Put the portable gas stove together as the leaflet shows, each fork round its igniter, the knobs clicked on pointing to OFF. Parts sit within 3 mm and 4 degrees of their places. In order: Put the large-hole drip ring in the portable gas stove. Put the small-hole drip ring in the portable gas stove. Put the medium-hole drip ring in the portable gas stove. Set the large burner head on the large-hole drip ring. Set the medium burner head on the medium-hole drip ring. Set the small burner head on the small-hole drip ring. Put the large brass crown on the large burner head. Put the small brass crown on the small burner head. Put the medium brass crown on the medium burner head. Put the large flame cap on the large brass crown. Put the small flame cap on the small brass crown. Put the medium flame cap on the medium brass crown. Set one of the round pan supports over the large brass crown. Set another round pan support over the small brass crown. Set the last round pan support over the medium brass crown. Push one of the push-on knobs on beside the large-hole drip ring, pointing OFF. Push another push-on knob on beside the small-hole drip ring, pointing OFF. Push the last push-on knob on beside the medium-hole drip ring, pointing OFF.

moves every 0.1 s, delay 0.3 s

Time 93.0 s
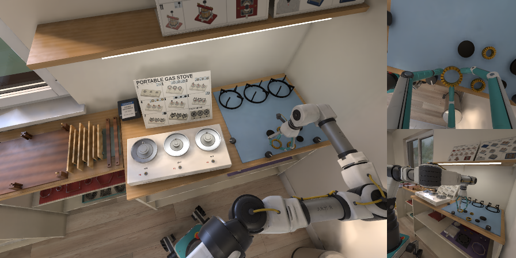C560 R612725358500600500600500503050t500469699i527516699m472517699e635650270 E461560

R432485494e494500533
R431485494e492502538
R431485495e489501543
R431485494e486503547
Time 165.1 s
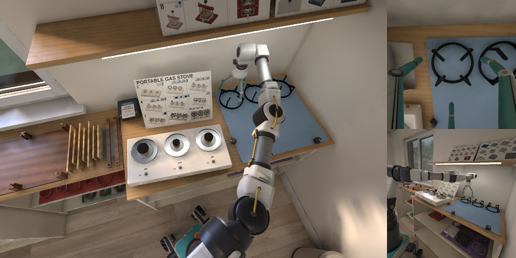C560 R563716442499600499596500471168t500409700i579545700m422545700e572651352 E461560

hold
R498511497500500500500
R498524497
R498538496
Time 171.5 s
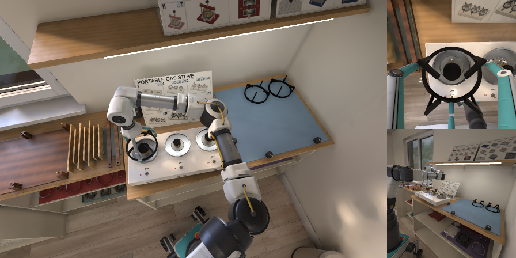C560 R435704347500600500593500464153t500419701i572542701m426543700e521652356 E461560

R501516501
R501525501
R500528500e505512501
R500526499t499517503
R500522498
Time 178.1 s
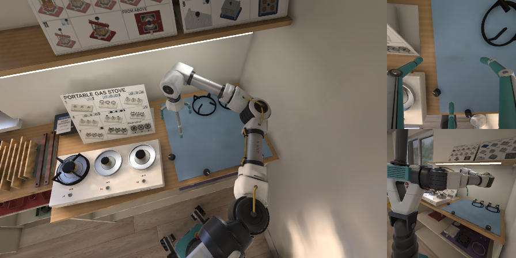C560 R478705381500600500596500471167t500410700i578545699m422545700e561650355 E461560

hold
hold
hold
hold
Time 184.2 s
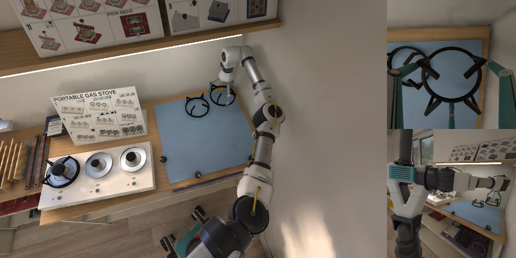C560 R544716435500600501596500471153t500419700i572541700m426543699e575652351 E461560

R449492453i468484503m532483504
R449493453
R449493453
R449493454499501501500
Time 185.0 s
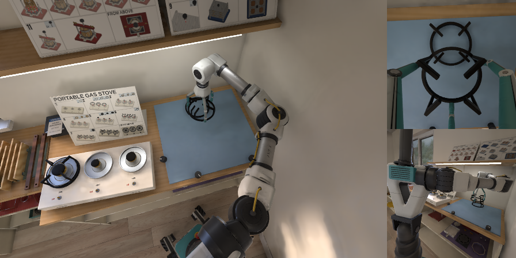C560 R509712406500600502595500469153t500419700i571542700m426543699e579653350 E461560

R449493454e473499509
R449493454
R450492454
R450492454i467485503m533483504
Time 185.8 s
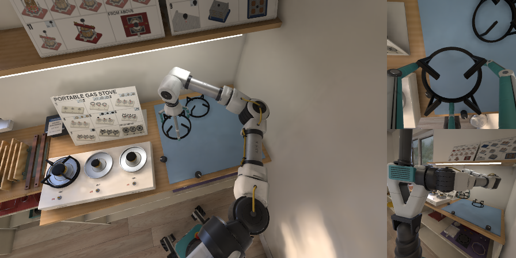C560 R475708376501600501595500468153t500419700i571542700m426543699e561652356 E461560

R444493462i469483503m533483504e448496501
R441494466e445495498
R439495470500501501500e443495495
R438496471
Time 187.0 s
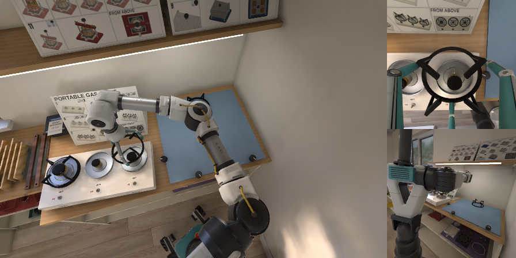C560 R415706343501600500594499466153t500419700i571543700m426544700e505648351 E461560

R441497473
R446498475500501501500
R457497480m533484504
R470497485
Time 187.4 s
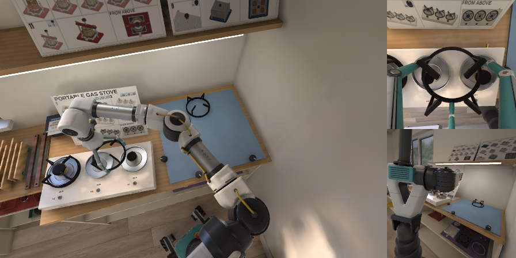C560 R394706335501600500594499465153t500419700i571543700m426544700e484646339 E461560

R484497491501500501500
hold
hold
R500498499
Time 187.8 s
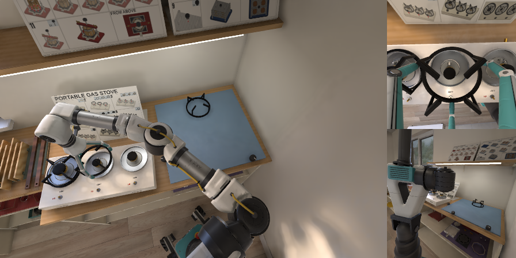C560 R380706329501600500593499464153t500419700i571543700m427544700e470645325 E461560

hold
hold
hold
R501508500
R501520501
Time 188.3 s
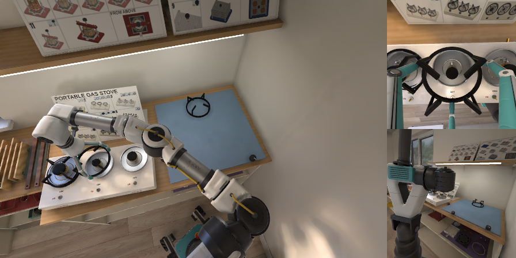C560 R379706329500600500593500464153t500419700i571543700m427544700e468644323 E461560

R501529501500501500500
R501531500
R501526498
R501519498
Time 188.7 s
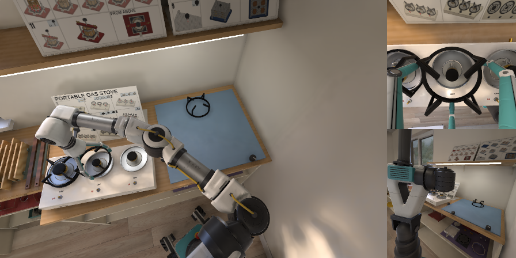C560 R379710329500600500593500464153t500419700i571543700m427544700e468646324 E461560

R501514498
R501510499
R501506498
hold
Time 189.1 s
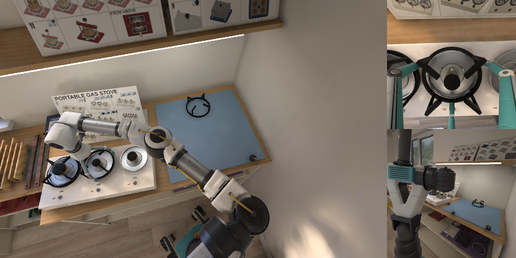C560 R379719329500600500593500463153t500419700i571543700m427544700e469651325 E461560

R500499498
hold
hold
hold
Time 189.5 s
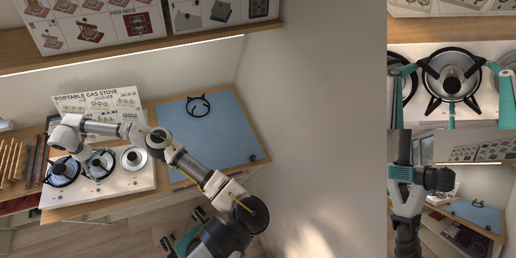C560 R379722329500600500593500463153t500419700i571543700m427544700e469653325 E461560

hold
R501498498t500516502i477488503m525488504
Rt500505501i492496502m508496502
Rt500499500i501500500m499500500
Ri501500500m499500500
Rt500498500i501501500m498501500
Rt500498500i501501500m498501500
Rt500493500i504503500m496502500
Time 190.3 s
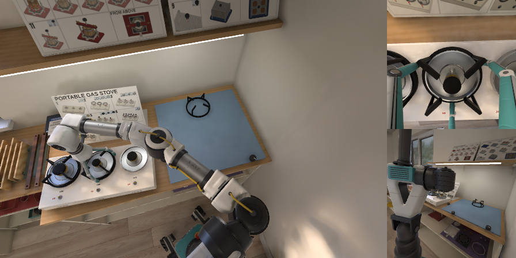C560 R379722329500600500593500463156t500418700i573543700m426545699e469653325 E461560

Ri504502500m497501500
Ri503500500m499499500
Rt500499500m501498500
R501498498
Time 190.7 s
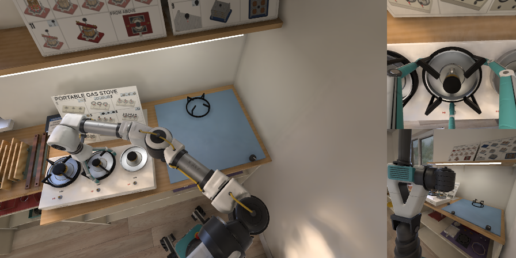C560 R379722329500600500593500463163t500414699i576545699m422546699e469653325 E461560

R501489498
R501477498
R500460499
R501448499
R506440500
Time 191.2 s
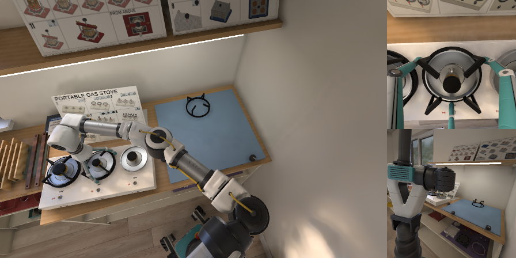C560 R379721329500600500593500463168t500410699i579545699m422545699e469653325 E461560

R514443503500499500500
R531461510
R547482517
R559498522500499499500
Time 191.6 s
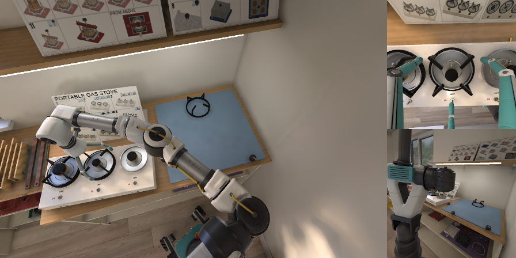C560 R379706329500600500593500463168t500410699i579545699m422545699e469645324 E461560

R563505524
R564507523500498499500
R563507522
R563507522
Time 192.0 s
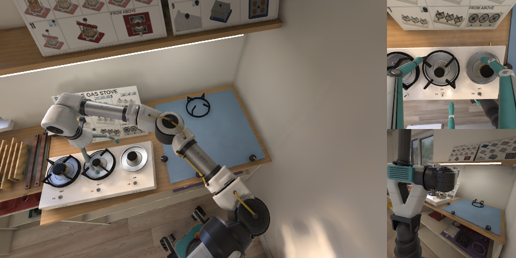C560 R393697335499600501593501464168t500410699i579545699m422545699e481641336 E461560

R562507522499499499500
R562507522
R562506523499499499500
R562506524
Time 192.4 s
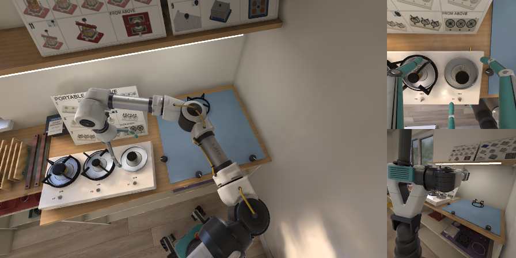C560 R414699343499600501594501466168t500410699i579545699m422545699e502644350 E461560

R561507525500499499500
R560507528500498499500
R558507531
R555507536
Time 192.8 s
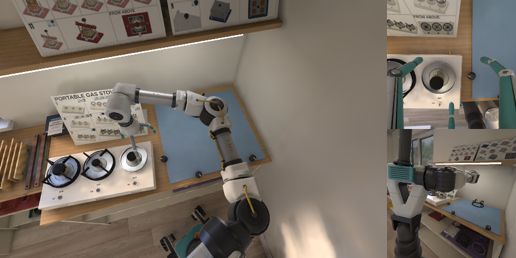C560 R435702351499600500594501467168t500410699i579545699m422545699e523648357 E461560

R552507540500499499500
R548507544
R545506548500499500500
R541506550500499500500
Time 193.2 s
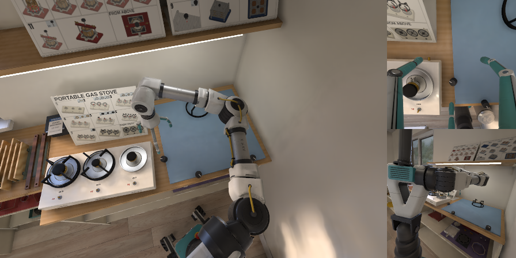C560 R453705360500600501595501469168t500410699i579545699m422545699e543650358 E461560

R539506552
R538507553500499499500
R538507554501499499500
R538506554501498500500
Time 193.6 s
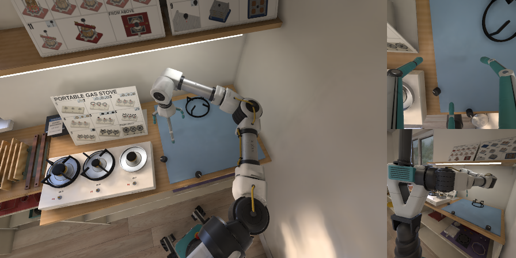C560 R471708377500600500595500470168t500410699i579545699m422545699e556652357 E461560

R538506554e510498498
R538506554
R538506554501499500500
R537507553
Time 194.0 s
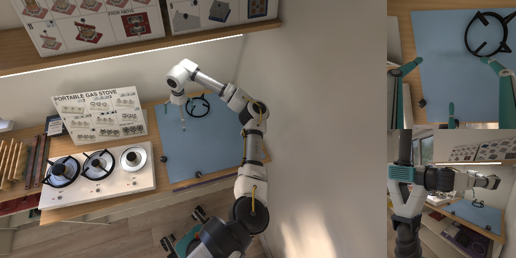C560 R484711396500600500596500471168t500410699i579545699m422545699e562653356 E461560

R536507551501499499500
R532507544501499499500
R526505535
R516503521
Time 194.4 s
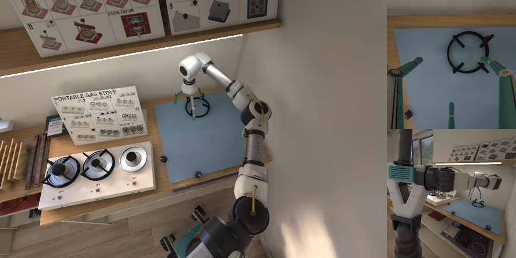C560 R497713415499600499596500473168t500410699i579545699m422545699e563653356 E461560

hold
R502499502
hold
hold
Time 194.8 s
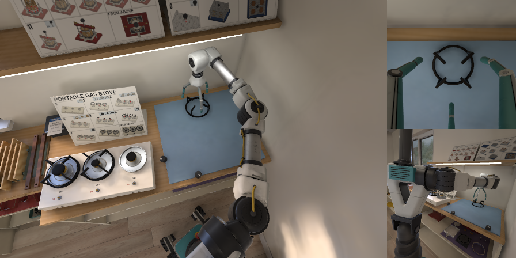C560 R506716428500600499596500473168t500410699i579545699m422545699e560652356 E461560

hold
R500511498
R500524498
R500539499
R499545499501500501500
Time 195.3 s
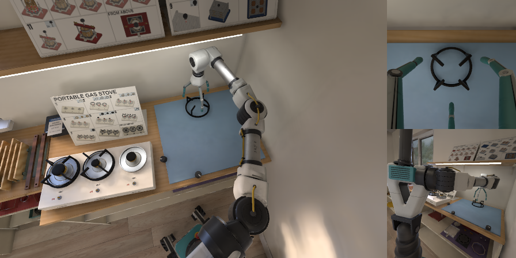C560 R507716429500600500596500473168t500410699i579545699m422545699e559652356 E461560

R500541498
R500531498
R500517498
hold
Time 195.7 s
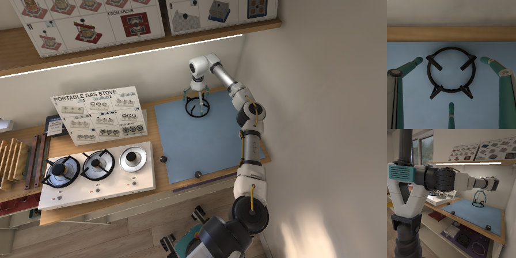C560 R507727429500600500596500473168t500410699i579545699m422545699e560657356 E461560

hold
Rt500503500i497498500m503498500
Rt500509500i492496500m508495500
Rt500503501i496498501m504498501
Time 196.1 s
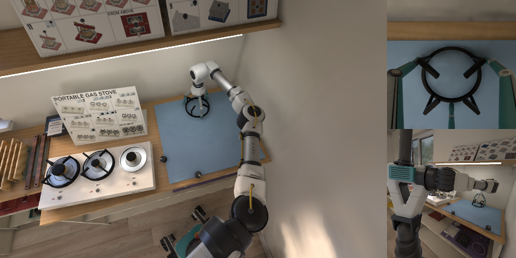C560 R507736429500600501596500473168t500410699i579545699m422545699e560661356 E461560

Rt500509502i488493503m513493503
Rt500517503i478487504m524486505
Rt500523503i470483504m532482504
hold
Rt500520503m531482504
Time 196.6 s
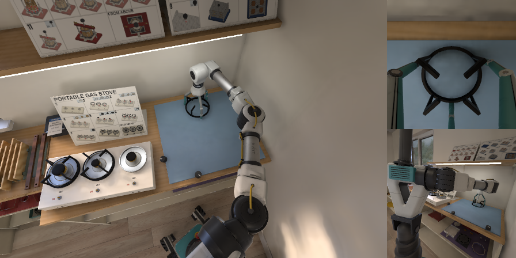C560 R507736429500600501596501473157t500416700i573542700m425543699e560661356 E461560

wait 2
R500488498
R498476495500500500500
R489466483
R478464468
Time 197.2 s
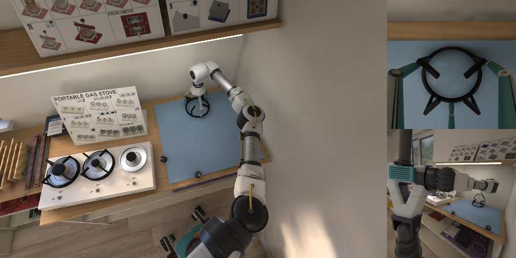C560 R507736429500600501596500473154t500418700i572541700m426543700e560661356 E461560

R469468455500501500500i470485504
R465475448
R463479445
R462481444499501500500
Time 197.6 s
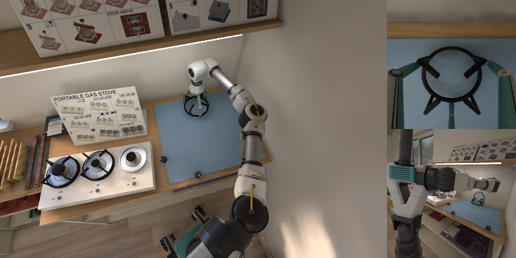C560 R504728425500600501596501473154t500418700i572541700m427543700e562658355 E461560

R461482444e492495502
R461482444499501500500
R461483444499501500500
R462483444
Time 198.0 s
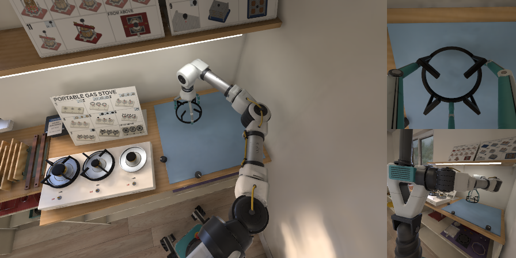C560 R491721407500600501596500472154t500418700i572541701m426542700e564656355 E461560

R462482444500501500500i471485503m532483504
R462482444500501500500
R462483445500502500500
R461483445
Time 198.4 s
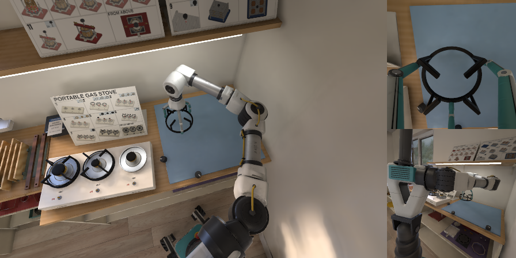C560 R479716391500600501596500471154t500418700i572541701m426542700e560655356 E461560

R459483446e465494503
R457482448499501500500e461492502
R453484452i470486504m532483504
R449487456
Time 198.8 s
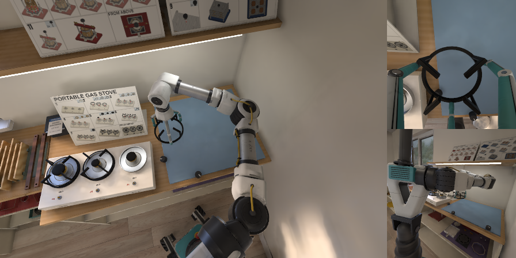C560 R465711371500600501595500469154t500418700i572541700m426543700e551654357 E461560

R446491458500501500500
R445493460
R446495461500501501500
R448496462500501501500
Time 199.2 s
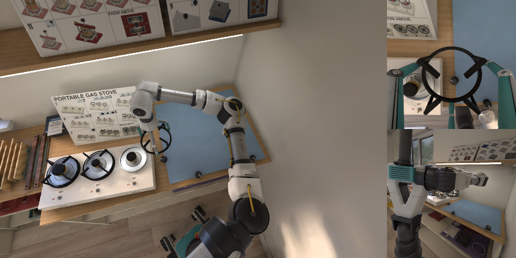C560 R449706355500600501595500468154t500418700i572542701m426543700e536651358 E461560

R456496467
R465497474
R479497484
hold
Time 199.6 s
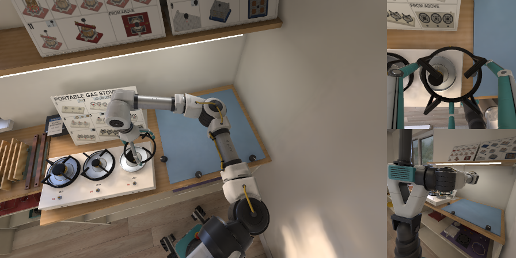C560 R431705342500600500594500467154t500418701i572542701m427543700e517649355 E461560

hold
hold
R500509500500501500500i470487503m532484504
R499521501499501500500
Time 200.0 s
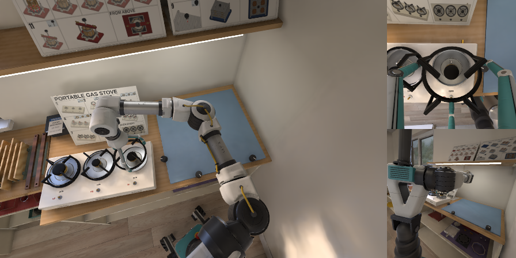C560 R422705336500600501594500467154t500418701i572542701m426543700e508649352 E461560

R499532501
R500533500
R500527498
R500520498
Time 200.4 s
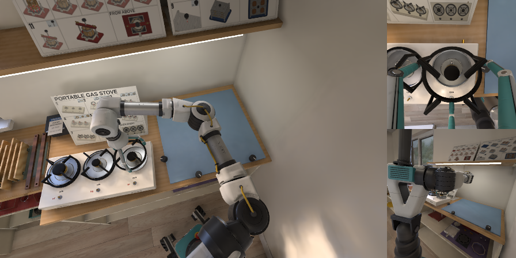C560 R422708336500600500594500466154t500419701i572542701m427543700e508651353 E461560

R500515498
R500512499
R500507498
R500502498
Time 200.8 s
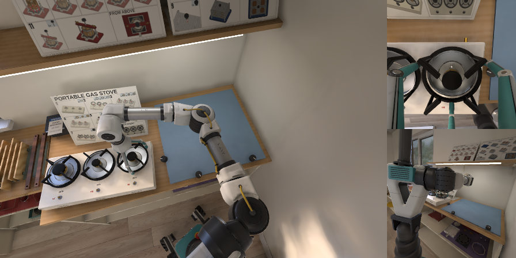C560 R421718337500600499594500466154t500419701i572542701m427543700e509656353 E461560

hold
hold
R500499498t500510502i484493503m516492503
Rt500499500i499500500m500499500
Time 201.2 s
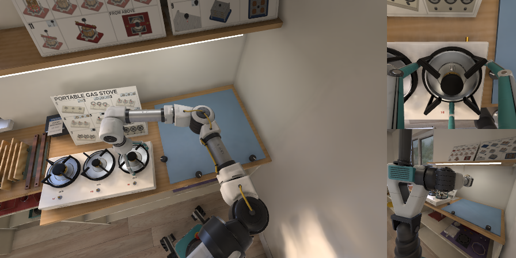C560 R421722337500600500594500466154t500419701i572542700m427543700e509658353 E461560

Ri501500500m499500500
Rt500499500i501501500m499501500
Rt500498500i501501500m499501500
R500499499t500498500i501501500m498501500
Rt500497500i502501500m498501500
hold
Rt500497500
Rt500497499i501500500
R500494499
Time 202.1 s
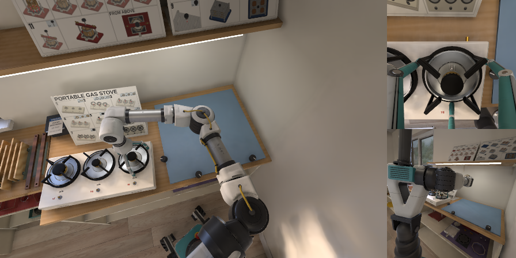C560 R421722337500600500594500466163t500413700i576545700m423545699e509658353 E461560

R500485499t500499500
R500470499
R500456498m499500500
R502445499501501500500
R505441501500503500500e502467499
R515449508500506500500e514464502
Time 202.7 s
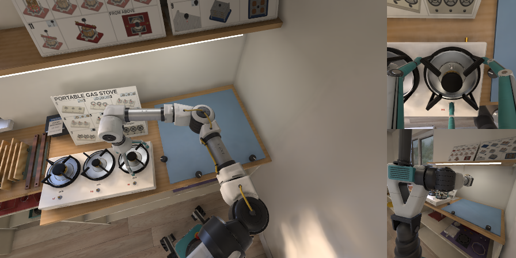C560 R421719337500600499594500466167t500410700i578545700m422546699e509656353 E461560

R531469519500508499500e532475508
R545488527500509499500t500504499i496498499m505497500e545489512
R552501532500510500500t500510499i491495499m510494500
R554505533500510500500t500511500i490494500m511494500
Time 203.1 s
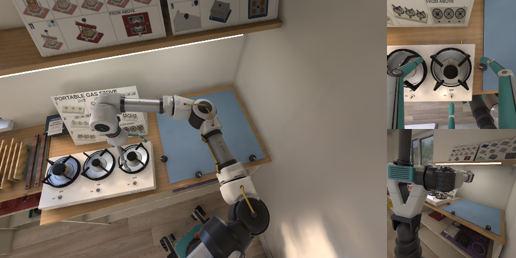C560 R423700338499600500593501463167t500410700i578545700m421546699e510645353 E461560

R554507533500510500500t500512500i489494500m510494500
R552507532500509499500t500512500i489494500m511494500
R550507530500509499500t500512500i489494500m511494500
R543506525500507499500t500512500i489494500m511494500
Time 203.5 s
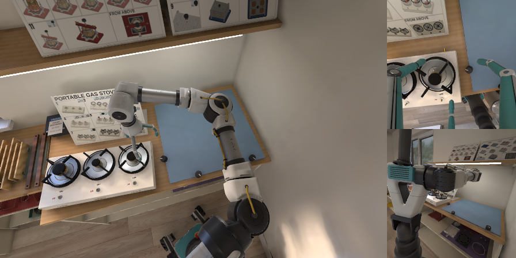C560 R439698348499600500588501453147t500420699i569540699m431540699e527644357 E461560

R533504519500506499500t500512500i489493500m511493500
R521502512t500512500i489494500m511493500
R510500506t500512500i489494500m511493500
R504499501500501500500t500512500i489494500m511494500
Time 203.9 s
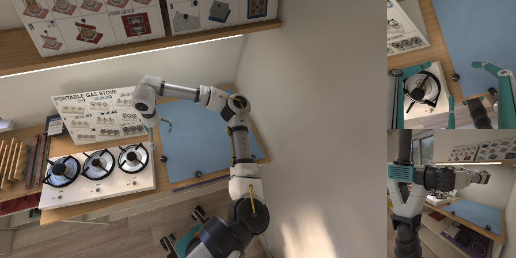C560 R456701359499600500583500444115t500436700i555532699m445532699e544646358 E461560

Rt500512500i490494500m511494500
Rt500512500i490494500m510494500
Rt500512500i490494500m510494500
Rt500512500i490494500m510494500
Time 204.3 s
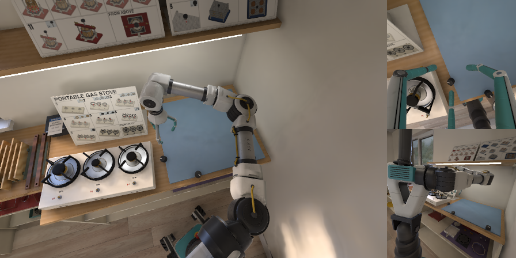C560 R461702362500600500581500441083t500452700i541524699m459524699e548647358 E461560

Rt500504499i495497499m505497499 B500501500
Rt500501500i500499500m501500500 B499507500
Rt500501500i499499500m501499500 B497518500
Rt500510498i489494498m511493498 B495531500
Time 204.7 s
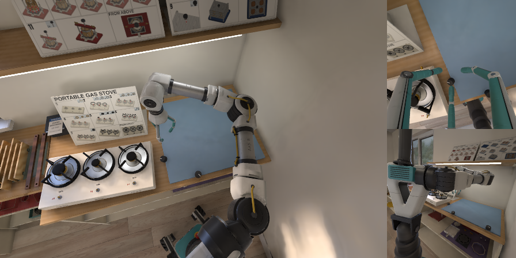C560 R461702362500600500581500441052t500468700i528517699m472516699e549647358 E461560

Rt500501500i499500500m501499500 B493544500
Rt500503500i497498500m503498500 B491553501
Rt500497501i504502501m495503501 B490559501
B490561501
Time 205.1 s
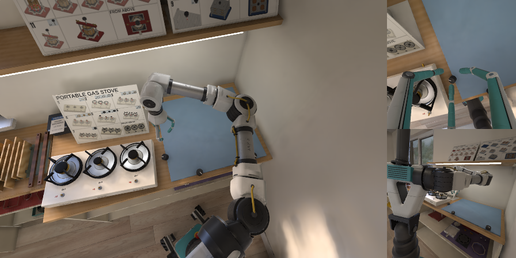C561 R459702360499600499581500441042t500472699i524514699m477513699e544647355 E461560

Ri502501501 B491559500
B491554500
B492547500
B494537501
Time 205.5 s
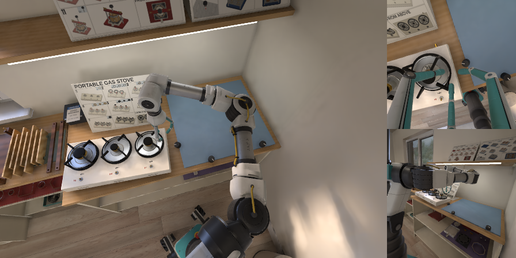C560 R460702361500600500581500441041t500473699i524513699m476513699e546647357 E461560

B496525501
B498511500
hold
hold
